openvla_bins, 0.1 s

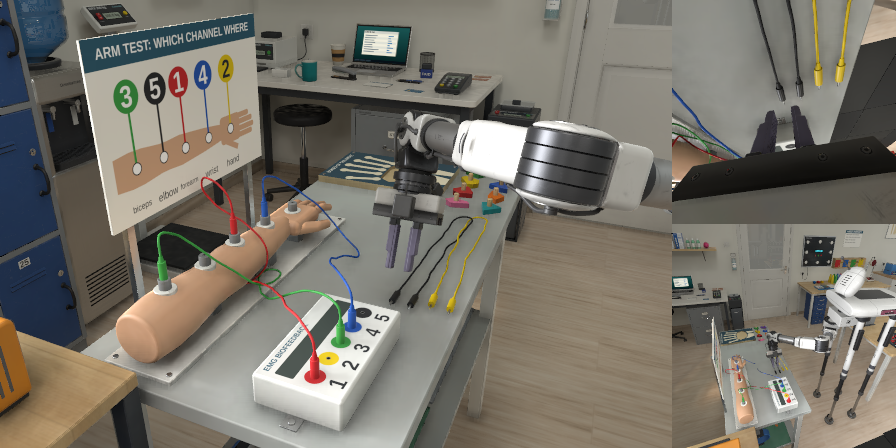R 108 66 978, -16 99 4, 91 17 -37, 21. Base. Camera 540, 0 -91 -42

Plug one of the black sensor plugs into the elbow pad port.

127 136 131 128 129 128 49 128 128 128
